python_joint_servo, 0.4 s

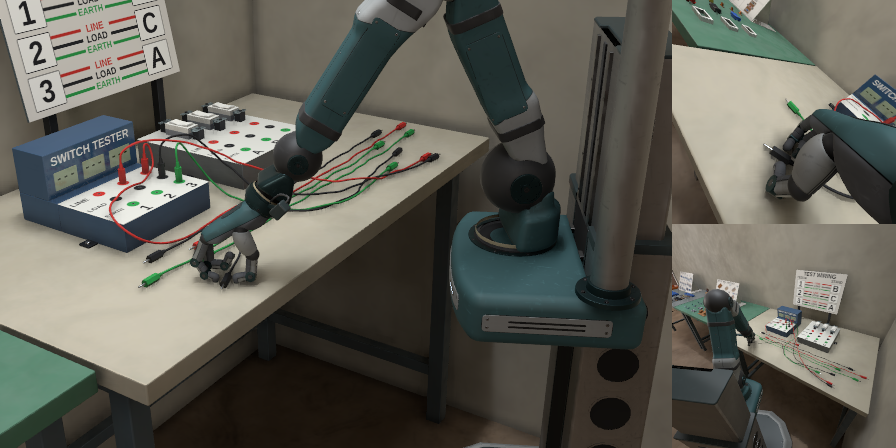R joints -9 14 133 -5 16, 510 98 -3, -1 17 -99, 100 -6 -2, 11, tips 17 28 107, 17 65 108, 6 43 74. Torso joints 477. Base. Camera 203 1272 667, 10 -90 -43, -99 -11 -1
arm.servo_j([-0.162, 0.245, 2.329, -0.082, 0.277])
arm.gripper.move(0.011)
arm.move_thumb(0.017, 0.028, 0.107)
arm.move_index(0.017, 0.065, 0.108)
arm.move_middle(0.006, 0.043, 0.074)
torso.move(0.477)
base.move(0.000, 0.000, 0.000)

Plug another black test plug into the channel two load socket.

arm.servo_j([-0.163, 0.260, 2.329, -0.096, 0.277])
arm.gripper.move(0.010)
arm.move_thumb(0.017, 0.025, 0.107)
arm.move_index(0.018, 0.056, 0.108)
